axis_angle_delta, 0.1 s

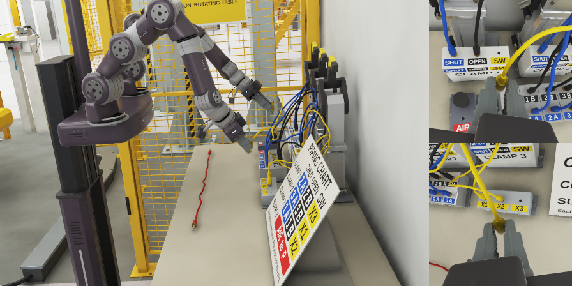R 498 -187 225, 46 38 -80, 30 -92 -26, 13. L 593 261 235, 70 -17 -69, -24 -97 0, 13. Base. Camera 521 -1586 702, -8 95 -31, 99 6 -8

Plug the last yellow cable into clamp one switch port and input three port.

right position: 0.5 -0.1 -1.9; rotation: 0.84 -0.07 -0.54 0.7; gripper: 0.0
left position: 4.0 -0.9 -3.4; rotation: -0.04 -0.88 0.48 0.9; gripper: 0.0
base: 0.0 0.0 0.0
